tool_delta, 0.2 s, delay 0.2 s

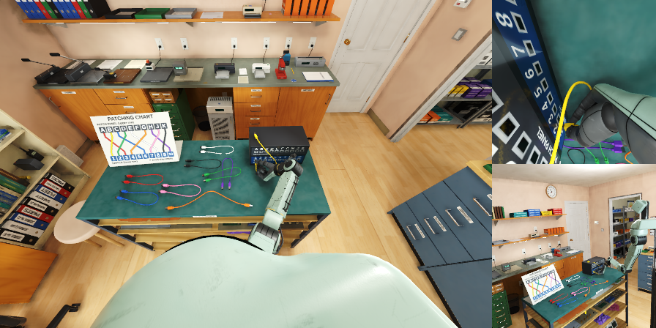R 67 762 597, -72 13 69, 1 98 -18, 0, tips 19 47 148, 22 71 150, 8 52 80, -13 50 71. Base. Head -31 52. Camera 1676, 0 79 62, 100 0 0

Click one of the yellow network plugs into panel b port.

R503497505496500505501t504532485i506467485m500501497r500501497 B500500500
